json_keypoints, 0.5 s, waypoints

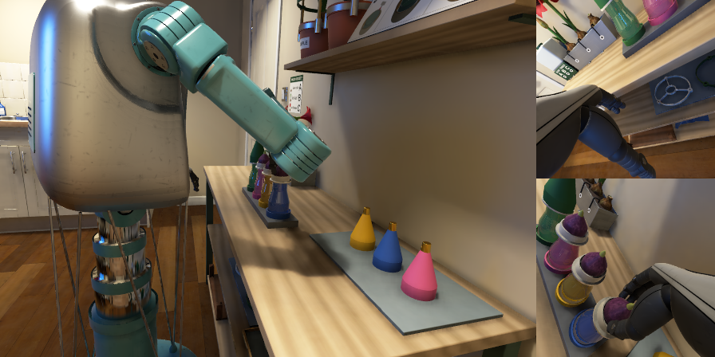R 446 -116 174, 0 1 -100, 100 7 0, 39, tips 15 18 125, 21 72 126, 4 72 125. L 311 302 17, 0 0 -100, -100 0 0, 96, tips 15 12 123, 21 -106 124, 4 -106 125. Base. Camera -186 -795 368, 63 74 -24, 77 -64 5
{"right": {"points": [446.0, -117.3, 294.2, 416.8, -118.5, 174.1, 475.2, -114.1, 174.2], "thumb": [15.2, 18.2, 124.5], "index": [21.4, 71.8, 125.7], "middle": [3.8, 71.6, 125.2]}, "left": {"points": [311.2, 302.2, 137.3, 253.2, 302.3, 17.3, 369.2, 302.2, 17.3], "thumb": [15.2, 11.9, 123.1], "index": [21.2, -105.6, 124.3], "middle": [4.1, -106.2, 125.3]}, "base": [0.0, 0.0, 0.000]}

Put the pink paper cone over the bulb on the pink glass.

{"right": {"points": [446.0, -117.4, 294.1, 407.5, -119.2, 174.2, 484.2, -113.5, 174.1], "thumb": [15.0, 10.9, 124.5], "index": [21.4, 82.7, 125.7], "middle": [3.7, 82.5, 125.2]}}
